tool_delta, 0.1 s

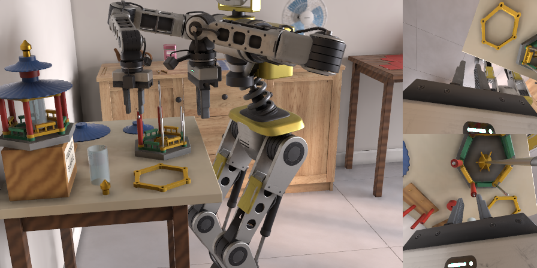R -213 409 1422, -1 100 1, 98 1 -20, 30. L -3 344 1163, 0 100 0, -27 0 96, 22. Base. Camera 1358, -1 33 94, 100 2 0

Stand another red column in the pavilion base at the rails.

R486463488501506472502 L500500500 B500500500
